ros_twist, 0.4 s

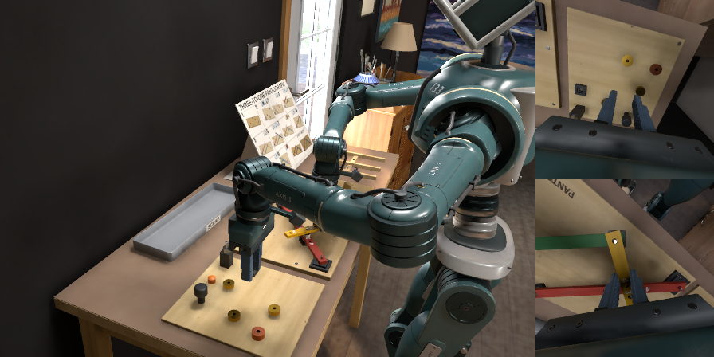R 333 88 50, -1 0 -100, -77 64 1, 19. L 389 400 99, 0 0 -100, 1 100 0, 28. Base. Camera 102 1058 642, 33 -84 -43, -92 -39 4

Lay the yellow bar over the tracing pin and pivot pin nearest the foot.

right_twist: {linear: {x: 0.005, y: 0.008, z: -0.001}, angular: {x: 0.00, y: 0.00, z: 0.00}}
right_gripper: {position: 0.000}
left_twist: {linear: {x: 0.000, y: 0.000, z: 0.000}, angular: {x: 0.00, y: 0.00, z: 0.00}}
left_gripper: {position: 0.028}
cmd_vel: {linear: {x: 0.000, y: 0.000}, angular: {z: 0.000}}
